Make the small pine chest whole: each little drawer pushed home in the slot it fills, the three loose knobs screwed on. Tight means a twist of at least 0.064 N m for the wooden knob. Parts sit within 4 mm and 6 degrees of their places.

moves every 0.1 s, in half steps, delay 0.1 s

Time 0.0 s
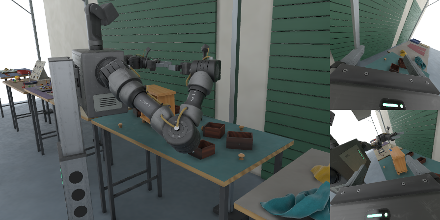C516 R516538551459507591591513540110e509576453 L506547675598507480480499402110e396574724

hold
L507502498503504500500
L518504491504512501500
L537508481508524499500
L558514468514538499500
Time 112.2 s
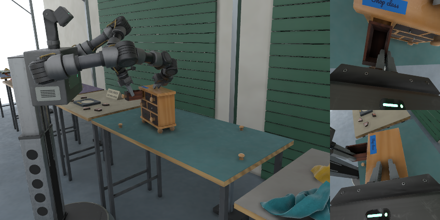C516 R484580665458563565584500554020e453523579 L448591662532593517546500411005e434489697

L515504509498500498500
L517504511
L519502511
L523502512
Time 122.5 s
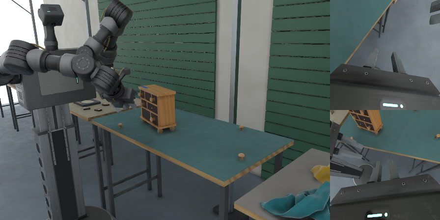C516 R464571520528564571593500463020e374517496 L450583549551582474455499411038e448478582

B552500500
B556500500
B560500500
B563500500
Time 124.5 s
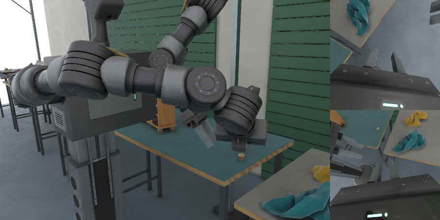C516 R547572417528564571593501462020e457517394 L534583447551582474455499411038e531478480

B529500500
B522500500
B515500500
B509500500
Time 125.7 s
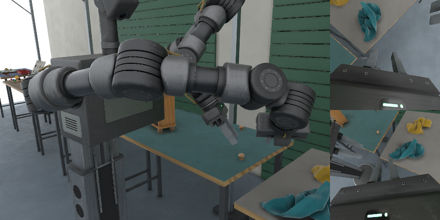C516 R571572428516564575598501479020e484517387 L552583455554582483471500404038e545478483

B500500573
B500500574
B500500570
B500500565
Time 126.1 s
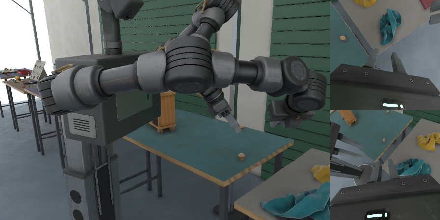C516 R584572459499564577600501501020e509517400 L560583481557582495493499400038e547478506

B500500557
B500500547
B500500535
R498500494 B500500522
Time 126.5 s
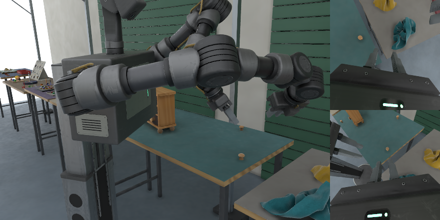C516 R590572483486564575598501518020e526517413 L562583501557582504509499400038e545478525

L499500496 B500500509
R498500494
hold
L499498498
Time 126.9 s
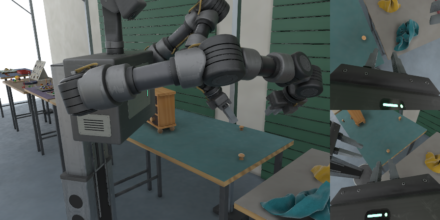C516 R590572487484564575598501520020e530517416 L562583504557582506512499401038e544478529

hold
R501500502
hold
hold
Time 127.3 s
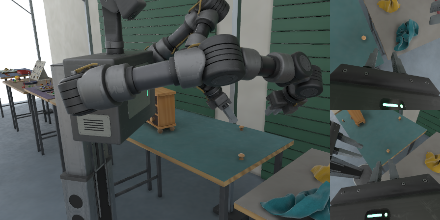C516 R590572487484564575598500520020e530517416 L562583504557582506512499401038e544478529

hold
L511504509496496501500
L526510523493488504500
L552520545486478509500
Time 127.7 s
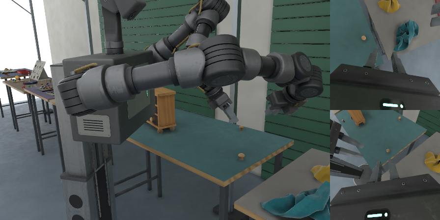C516 R590572486484564575598500520020e530517416 L563583504556582506514498401038e545478530

L571530562479468513500
L585536578474458517500
L590538587474452517500
L587538590474448518500e541572659
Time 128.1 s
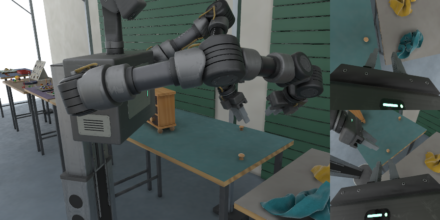C516 R590572486484564575598500520020e530517416 L578589517546588506538486408038e556485552

L581538592474446518500
L578538595474442518500e513582638
L573540601474438518503e502578621
L566542605477434520500
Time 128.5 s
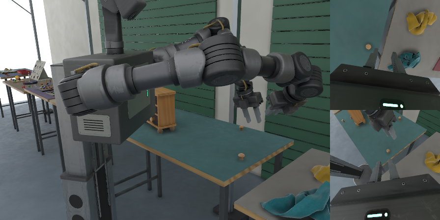C516 R590572486485564575598500520020e530517416 L594597536532595505572479434038e562500582

L561540609479432521504
L553540611481428520500
L548540615485426519500
L540540617487424519500
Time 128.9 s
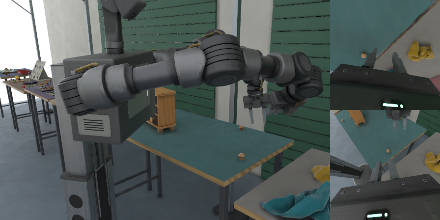C516 R590572486484564575598500520020e530517416 L606606559515599502597486479042e560513599

L535540619489422518504e494538529
L526540624493420517500e493534525
L519538624496422514500
L512538626497420511500
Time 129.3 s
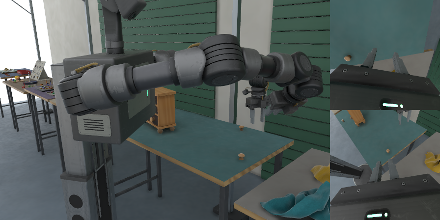C516 R590572486484564575598500520020e530517416 L613615586500600499592500540046e559523607

L508536627499418509500
L499534626500418506500
L491532626503418503500
L481528623504420499500
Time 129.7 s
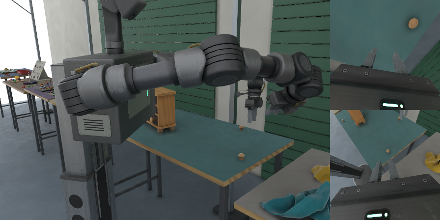C516 R590572486484564575598500520020e530517416 L613622612496600498554504584046e558532611

L477524614505426496500
L478522591505442494500
L483522560505460494500
L490528528503480497500
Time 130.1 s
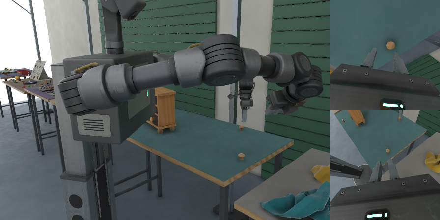C516 R590572487484564575598500520020e530517416 L609627630499600499518501598046e554537617

L497530509502492499500
L500522500
hold
hold
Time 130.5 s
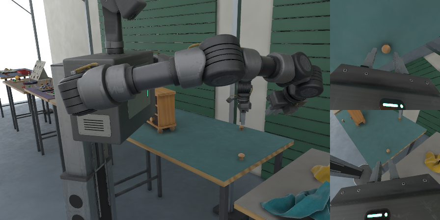C516 R590572486484564575598501520020e530517416 L609632632500600500511500599046e552540619

hold
hold
hold
hold
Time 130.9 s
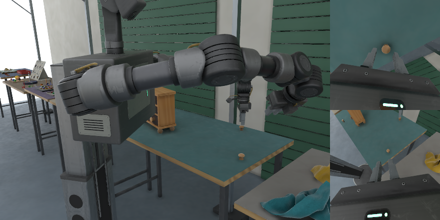C516 R590572486484564575598500520020e530517416 L608632632500600500512500599046e552540619

L499498498
hold
hold
hold
hold
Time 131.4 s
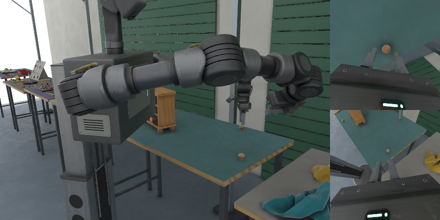C516 R590572486484564575598500520020e530517416 L608631632500600500512500599046e552540619

L499508504
L500518506
L500530506e504512492
L499536504e504514492
L499532503e504518492
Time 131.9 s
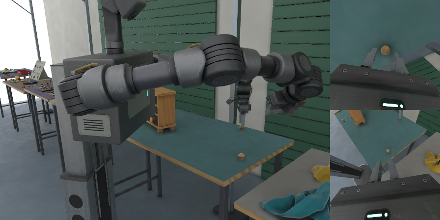C516 R590572486484564575598500520020e530517416 L609635633500600500512500599046e553542618

L500524500
L499514498
hold
L500500500
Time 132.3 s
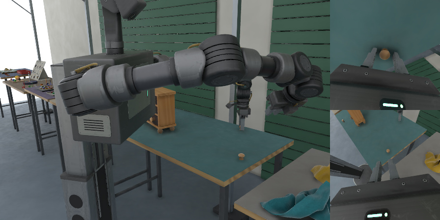C516 R590572486484564575598500520020e530517416 L608640633500600500512500599046e554545617

L500500500500500500460
L500500500500500500460
L500500500500500500460
L498500501500500500465
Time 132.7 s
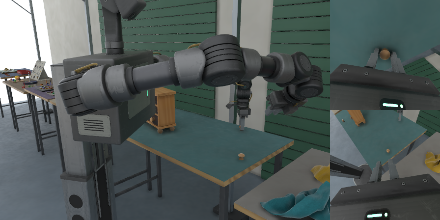C516 R590572486484564575598500520020e530517416 L609640633500600500512500599028e554545617

hold
hold
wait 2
L500484500
L499466498
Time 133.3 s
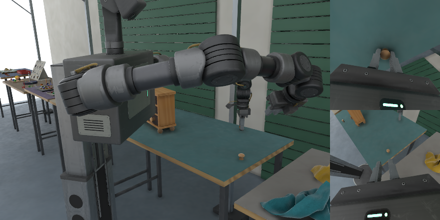C516 R590572486484564575598501520020e530517416 L608640634500600500512500599025e553545617

L497444490497496499500
L490432480496490501500
L481412464490482501500
L475396447484476503500
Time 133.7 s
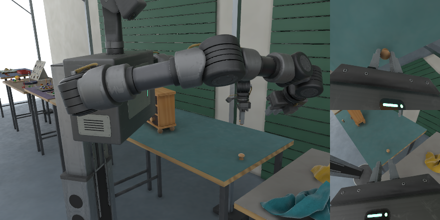C516 R590572486484564575598501520020e530517416 L607629631500600498507502600025e551539621

L472386437480474502500e457446543
L473382433475474501500e457442536
L475382432473476500500e458446532
L475380432471478501500e458450528
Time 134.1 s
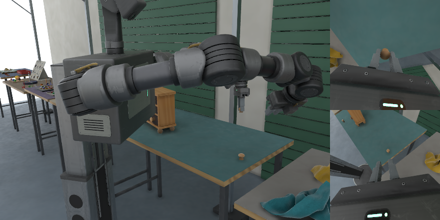C516 R590572486484564575598501520020e530517416 L602606619502599484490516598025e542528629

L477380434471480501500e459452523
L479380431468482499500e462456520
L479380427468482497500e464466519
L481380424467484495500e461480523
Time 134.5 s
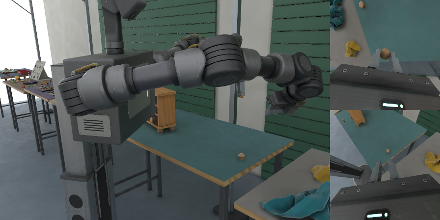C516 R590572486484564575598501520020e530517416 L598582605506593465477536591025e534519634

L481390426466486492500e460500527
L484402429465488490500e464510526
L489428445472492490500
L495452462480496489500
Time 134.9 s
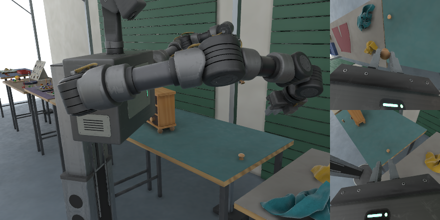C516 R590572486484564575598500520020e530517416 L595561591516583446471556578025e526517640

L498478480
L500492492495500497500
hold
L500500500
